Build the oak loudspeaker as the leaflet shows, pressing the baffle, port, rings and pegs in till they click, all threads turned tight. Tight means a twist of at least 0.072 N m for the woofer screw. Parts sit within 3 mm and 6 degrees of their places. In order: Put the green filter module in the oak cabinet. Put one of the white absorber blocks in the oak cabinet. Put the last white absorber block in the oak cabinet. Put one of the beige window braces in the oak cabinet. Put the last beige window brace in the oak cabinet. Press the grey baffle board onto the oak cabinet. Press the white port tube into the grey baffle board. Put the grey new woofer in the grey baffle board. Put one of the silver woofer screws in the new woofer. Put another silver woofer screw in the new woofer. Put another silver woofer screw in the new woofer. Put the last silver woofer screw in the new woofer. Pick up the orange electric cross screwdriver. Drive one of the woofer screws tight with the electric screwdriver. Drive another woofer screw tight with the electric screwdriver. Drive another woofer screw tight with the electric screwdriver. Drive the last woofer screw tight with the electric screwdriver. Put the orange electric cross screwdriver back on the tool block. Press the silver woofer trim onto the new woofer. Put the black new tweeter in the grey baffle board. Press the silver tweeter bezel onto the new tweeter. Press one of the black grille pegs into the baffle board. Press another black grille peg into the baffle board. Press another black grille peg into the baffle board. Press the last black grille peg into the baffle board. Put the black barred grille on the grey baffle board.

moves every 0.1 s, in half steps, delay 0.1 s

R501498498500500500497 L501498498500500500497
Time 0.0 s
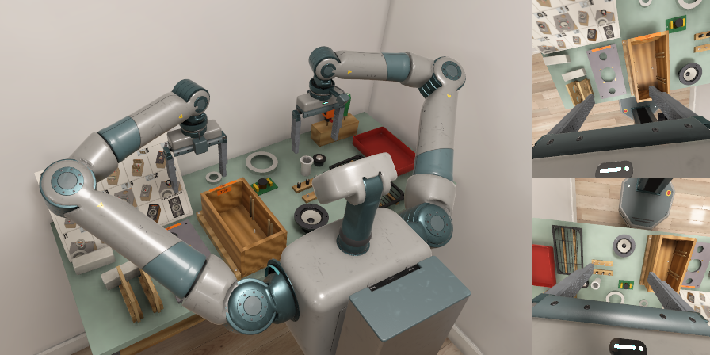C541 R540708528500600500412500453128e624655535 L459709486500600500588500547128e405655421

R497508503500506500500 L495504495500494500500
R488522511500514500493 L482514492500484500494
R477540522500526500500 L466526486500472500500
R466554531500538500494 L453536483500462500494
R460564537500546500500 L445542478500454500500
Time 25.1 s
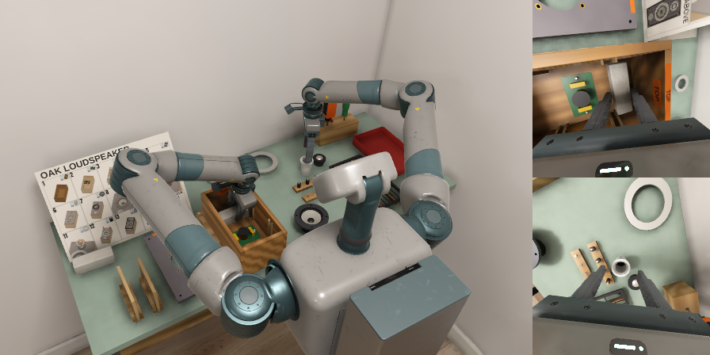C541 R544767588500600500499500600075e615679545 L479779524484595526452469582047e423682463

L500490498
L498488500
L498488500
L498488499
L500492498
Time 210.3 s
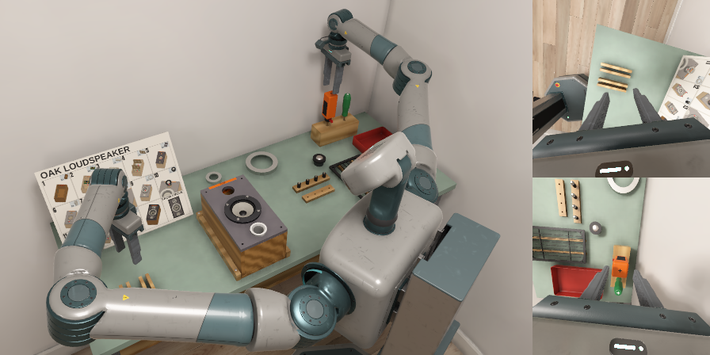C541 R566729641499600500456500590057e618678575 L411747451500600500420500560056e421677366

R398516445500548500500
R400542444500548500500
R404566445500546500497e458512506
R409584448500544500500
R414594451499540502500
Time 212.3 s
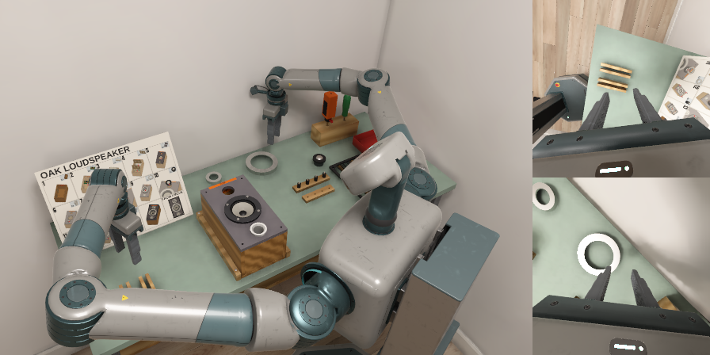C541 R512770613498600501541500591047e591689578 L411747451500600500420500560056e421677366

R458514438500506498500
R448518422500508498500
R441522409500510498500
R440522408500510498500
R445520417500508500500e446500491
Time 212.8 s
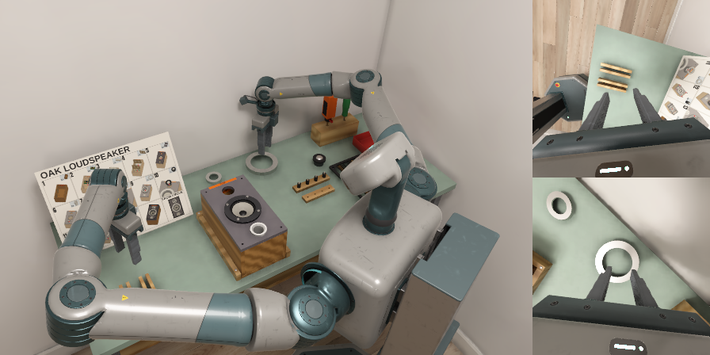C541 R503773601500600501545500589044e585689578 L411747451500600500420500560056e421677366

R455518433500506500500
R473518455
R486520475498502500500
R498516490498502500500
hold
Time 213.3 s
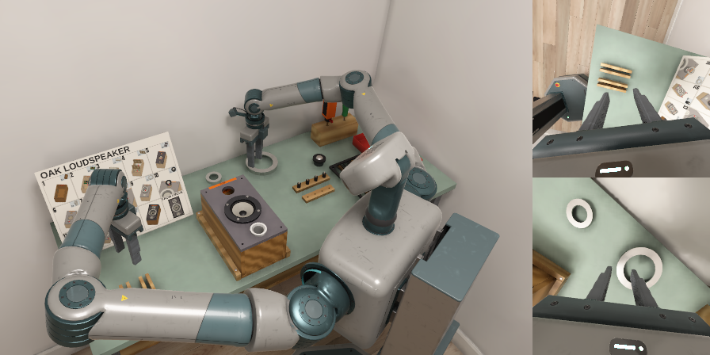C541 R494778587501600500549499587044e577690576 L411747451500600500420500560056e421676366

R501502498
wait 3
R502498500
R504500501
hold
hold
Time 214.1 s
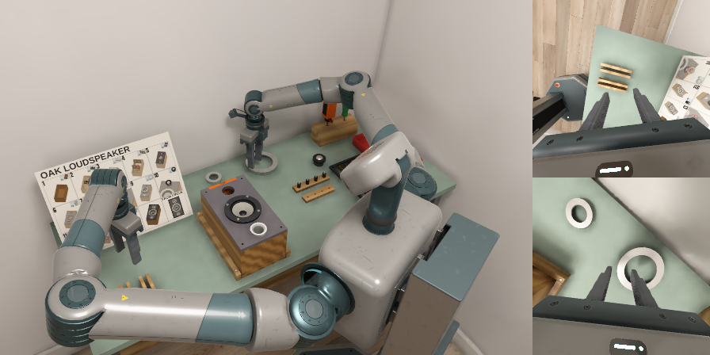C541 R494779587500600500549500587044e576690576 L411747451500600500420500560056e421676366

R504498499
hold
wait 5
R500512498500500500494
R500524498
R499536496
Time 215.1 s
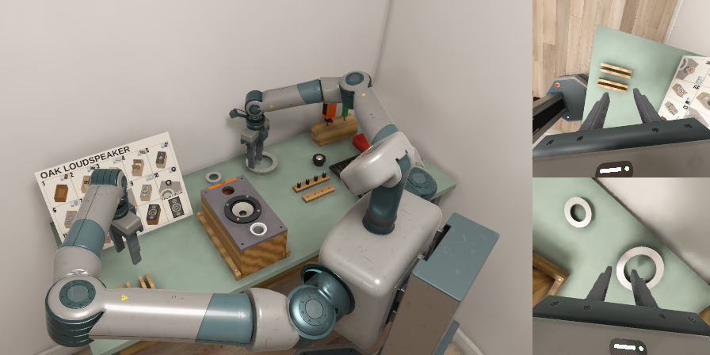C541 R495780587500600500549500587044e577691577 L411747451500600500420500560056e421676366

R500538498500500500497
R501532498
R501526498
hold
hold
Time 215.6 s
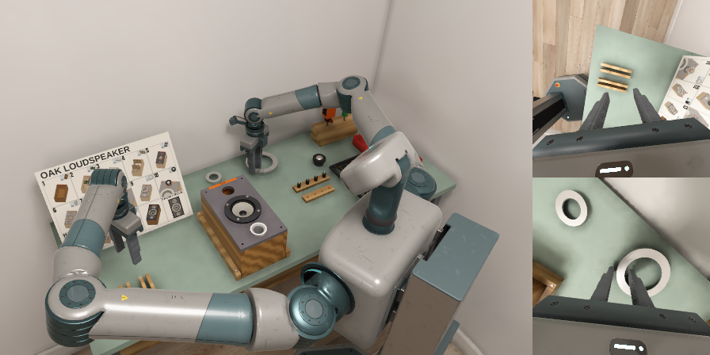C541 R494787587501600500549500587035e575695577 L411747451500600500420500560056e421676366

hold
R501498498502500500494
hold
R502498500500500500494
hold
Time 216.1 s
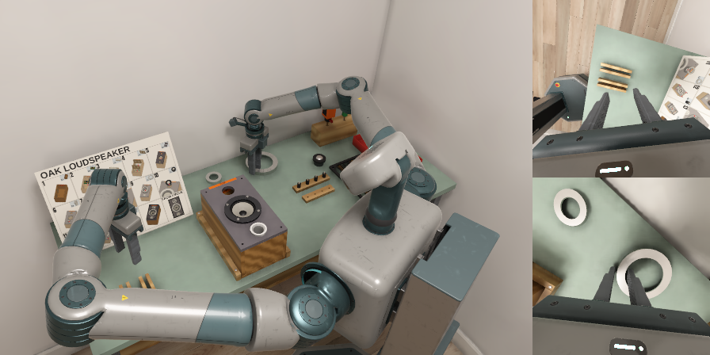C541 R494788587501600500549500587029e575695577 L411747451500600500420500560056e421676366

R502498500500500502494
hold
R501498498500500500494
R502498500500500500500
R502498500500500500494
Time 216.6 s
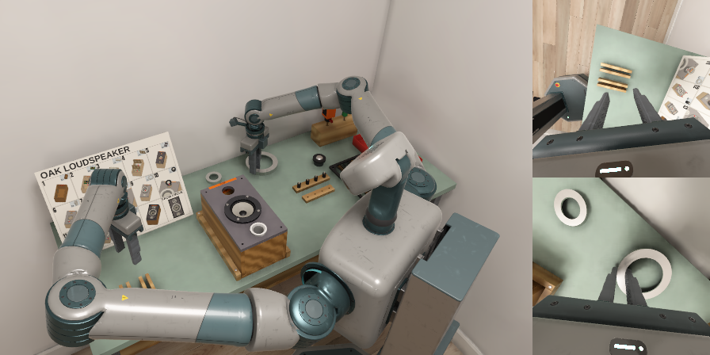C541 R494788587500600500550500587019e575695577 L411747451500600500420500560056e421676366

hold
hold
R501476498
R501454496
R499426486
R499410471e499450494
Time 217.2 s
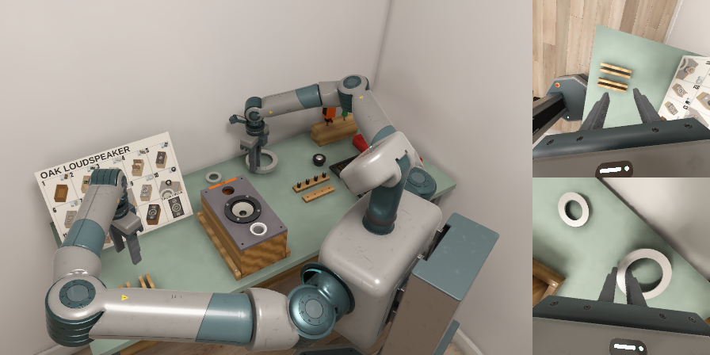C541 R494784587500600500550500587019e576694577 L411747451500600500420500560056e421676366

R496400450
R494394432
R493394419
R492394416
R491396414
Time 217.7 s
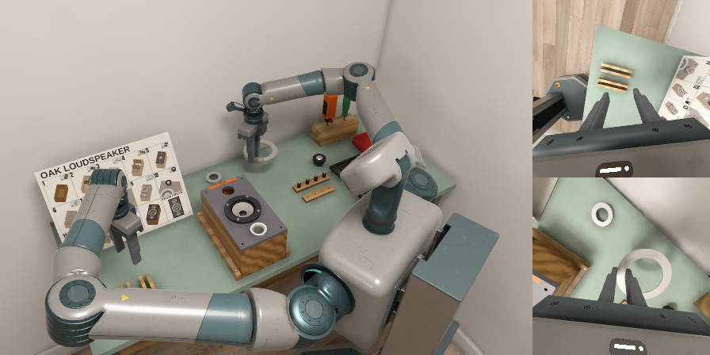C541 R493763575500600501550499587019e577682575 L411747451500600500420500560056e421676366

R490400410
R490412401
R488426392e467448475
R487446382e460454473
R486462374e452460471
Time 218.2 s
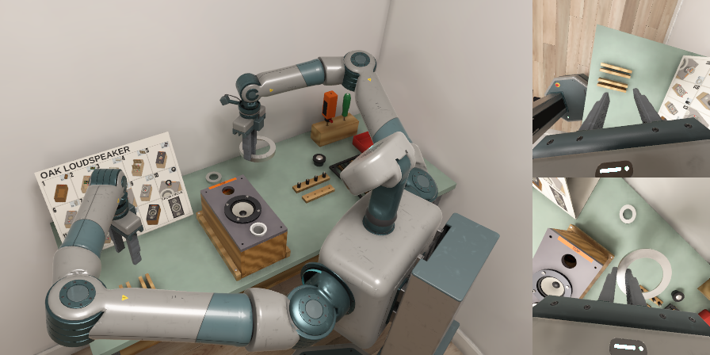C541 R490744554500600501550499587019e574670571 L411747451500600500420500560056e421676366

R487476369e447468470
R486484368
R486488368
R486492368
R486496368
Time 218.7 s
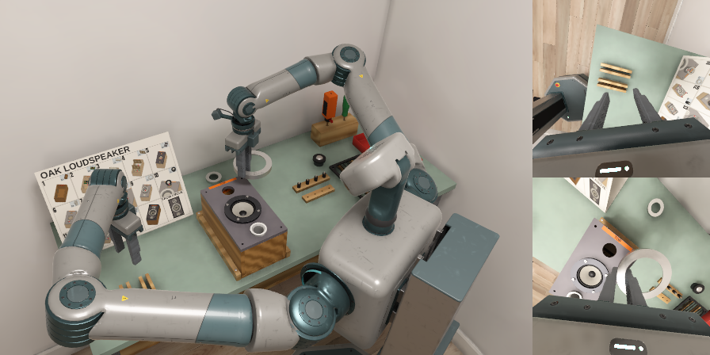C541 R487740529500600501550499587019e563662564 L411747451500600500420500560056e421677366

R486498368
R486500368e423476445
R485504372e422478441
R491520397
R495538427
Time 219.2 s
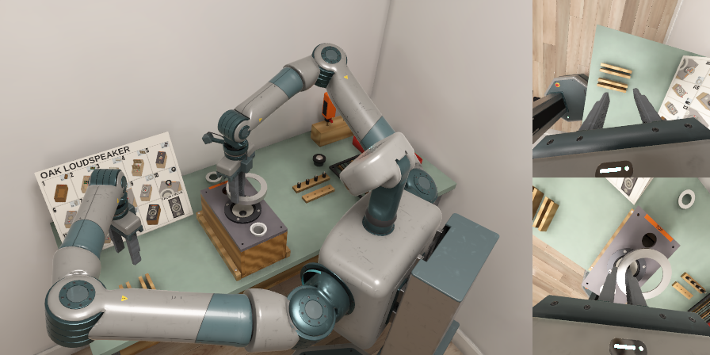C541 R483740498500600501550499587019e547656553 L411747451500600500420500560056e421677366

R499544461
R501540485
R503526497
hold
hold
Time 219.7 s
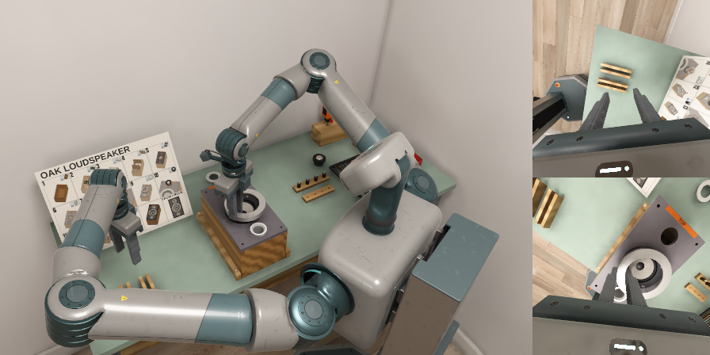C541 R482748491501600500550500587019e539659549 L411747451500600500420500560056e421676366

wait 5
R502498501
hold
hold
R504498501
hold
hold
hold
R495502505
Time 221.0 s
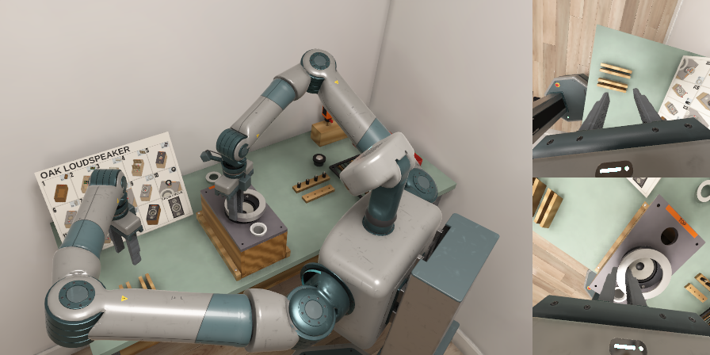C541 R482748491500600500550500587019e540659550 L411747451500600500420500560056e421676366

R490508509
R491514506
R497516503
R500518502500500502500
R502516501
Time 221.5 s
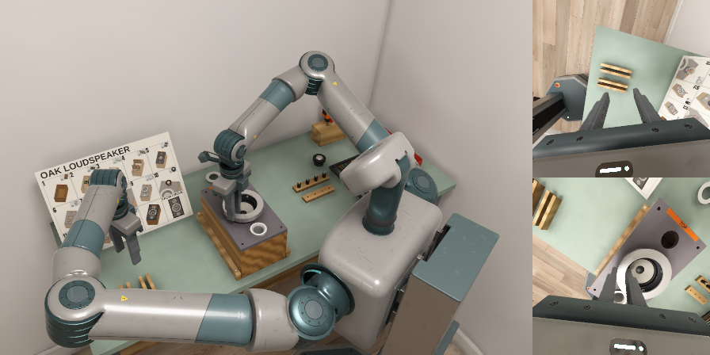C541 R480750492501600500549500587019e539661550 L411747451500600500420500560056e421676366

R502510501
hold
hold
R504500499500500500515
hold
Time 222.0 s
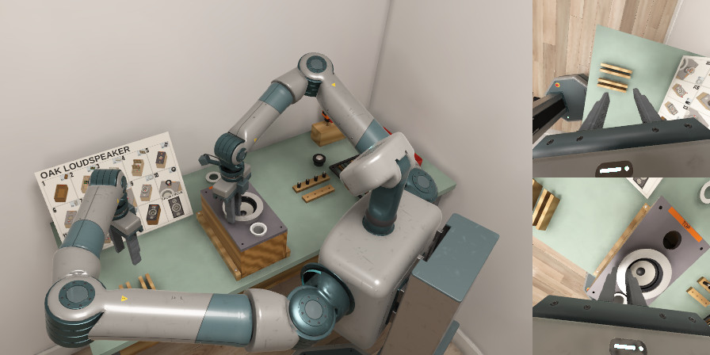C541 R480752492500600500549500587019e538662550 L411747451500600500420500560056e421676366

hold
hold
R502496501
R502482501
R505468505500500500528
R513468521
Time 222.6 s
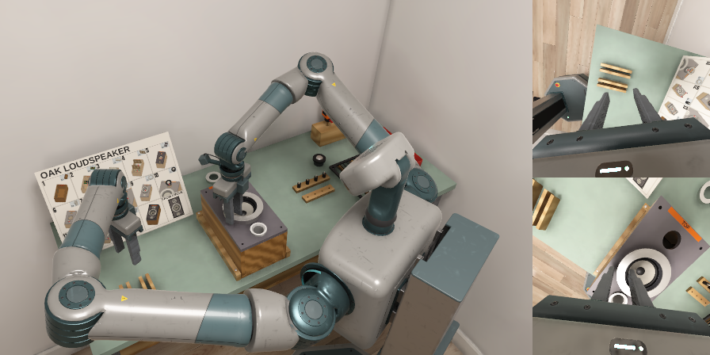C541 R480751492500600500549500587037e538662550 L411747451500600500420500560056e421676366

R526478541500500500537
R534490554
R537498557500500500505e550504535
R529506544
R519512526
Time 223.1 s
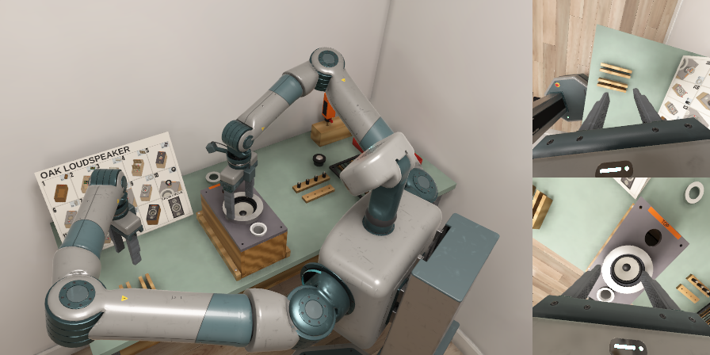C541 R485748500500600500549500587094e546660555 L411747451500600500420500560056e421676366

R509516512
R503516503
R502512501
hold
hold
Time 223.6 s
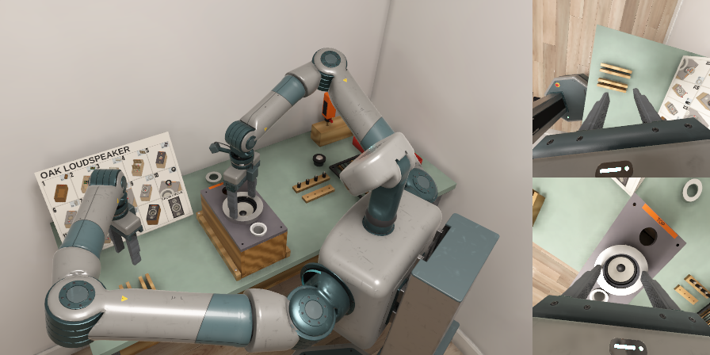C541 R487751504500600500549500587094e549662557 L411747451500600500420500560056e421677366

R504514501
R504522501
R504532501
R504540501
hold
R504540501
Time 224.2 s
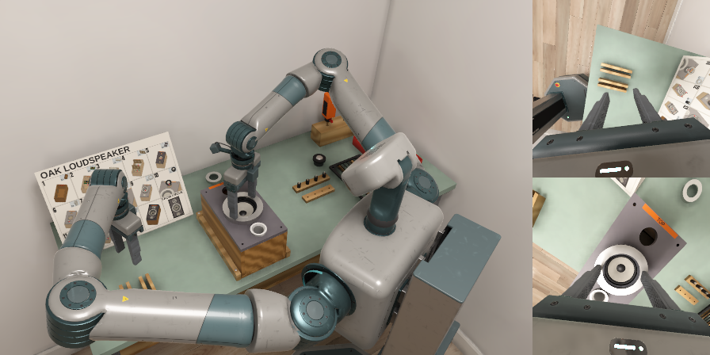C541 R487751504499600500549500587094e549662558 L412747451500600501420500560056e421677366

hold
hold
R504518501
R504496501
R505468503
R511444510500500500497
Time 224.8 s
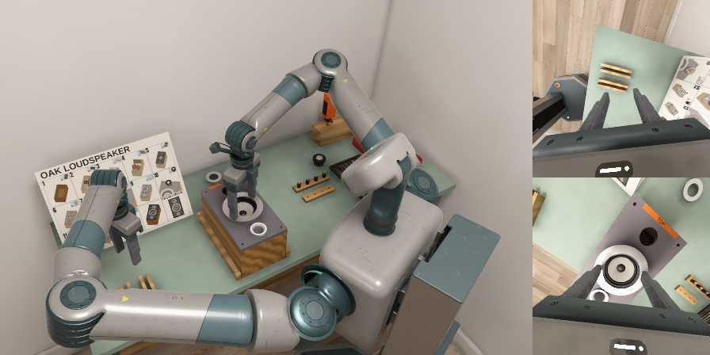C541 R487751504500600500549500587094e549663558 L411747451500600500420500560056e421677367

R531440536e553470516
R558458570500500502496
R573480597
R580494610500500500497
R581500612
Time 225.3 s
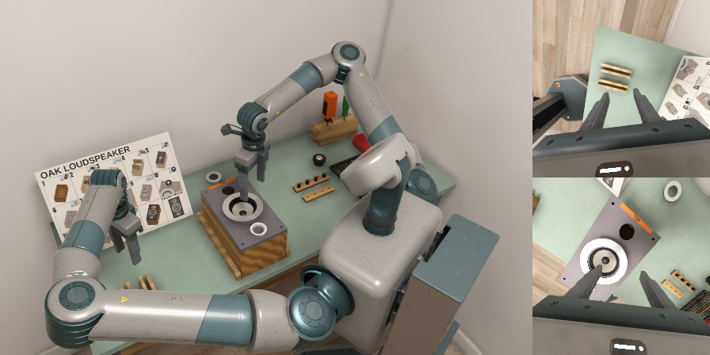C541 R495742516499600500549500587086e562659563 L411747451500600501420500560056e421677366

R580502608
R581506606e614532536
R581514606502500500497e612534530
R580526606e607540525
R578534607e602550522
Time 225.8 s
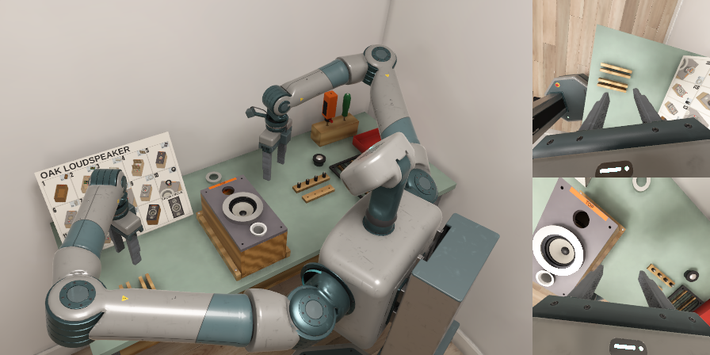C541 R512744540499600500549500587083e588666572 L411747451500600500420500560056e421677366

R575542605e597552517
R575546603500500498497e592554513
R576548601e588552507
R576546601e583550502
R574546601e580548499
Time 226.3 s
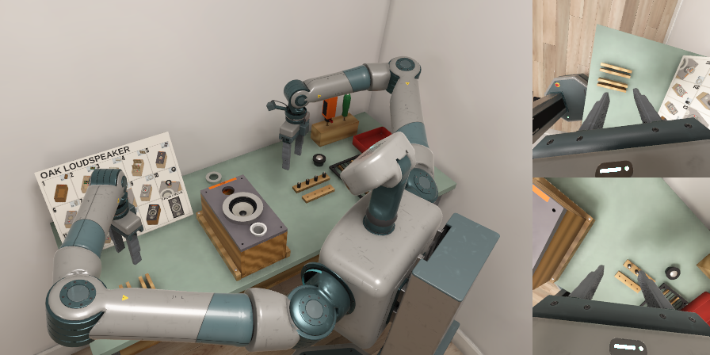C541 R528753562500600499549501587080e611677576 L411747451500600500420500560056e421677366

R574546601e575546496
R574546601e568542494
R574546601502500500496e562536491
R574546601
R574546599
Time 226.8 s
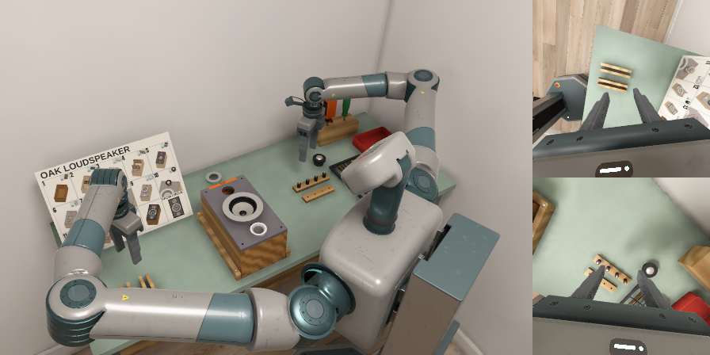C541 R544764584500600499549501587076e627687575 L411747451500600500420500560056e421676366

R567542591
R558536578
R540532552
R524528529
R509520510
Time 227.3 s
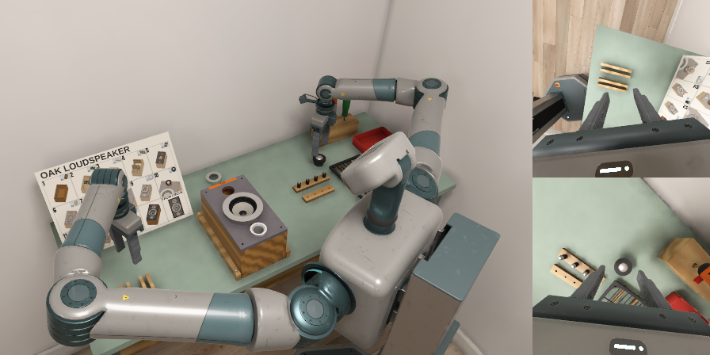C541 R557773601500600499549501587076e636693573 L411747452500600500420500560056e421677366

hold
R502500500
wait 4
R499498496
R497498495
hold
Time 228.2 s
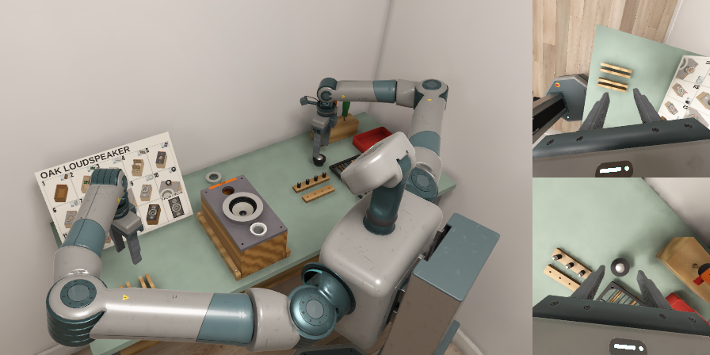C541 R557775602500600500549500587076e637694573 L411747451500600500420500560056e421677366

hold
hold
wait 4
R501512496500500502496
R503528495
R503540495
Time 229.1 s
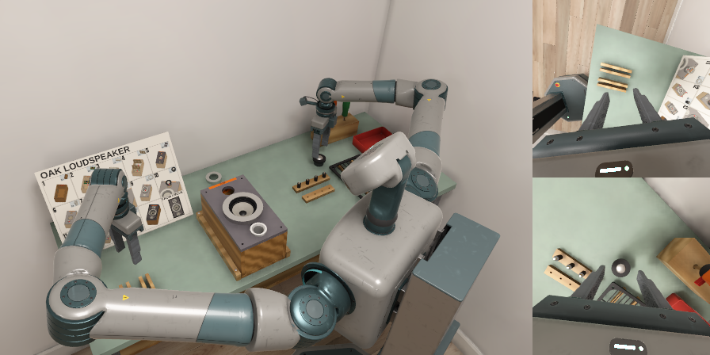C541 R557775602500600500549500587076e636694573 L411747451500600500420500560056e421677366

R503542495500500500496
R501536498e485504506
R501530498e485502506
Re492496502
hold
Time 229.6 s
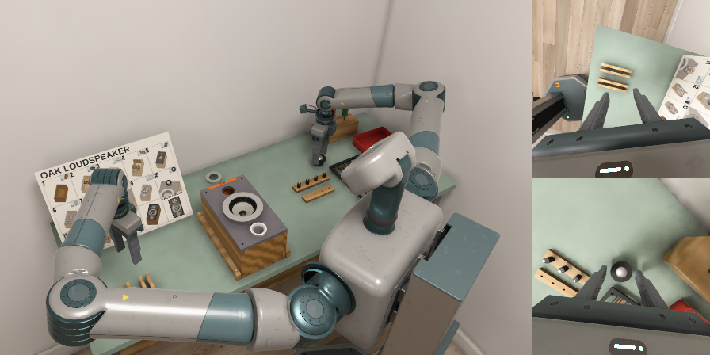C541 R557784602500600500549500587068e636696573 L411747452500600500420500560056e421676366

hold
R500498498
hold
R500498498500500500496
R501498498
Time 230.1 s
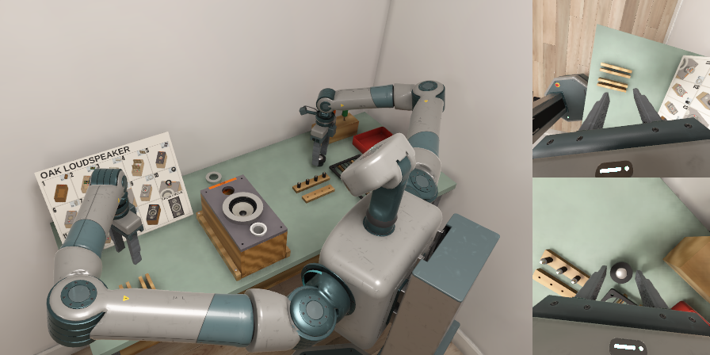C541 R557785602500600500549500587068e635696573 L411747451500600500420500560056e421677366

R501496498500500500496
R501498498
R500498498500500500496
hold
R501498498502500500496
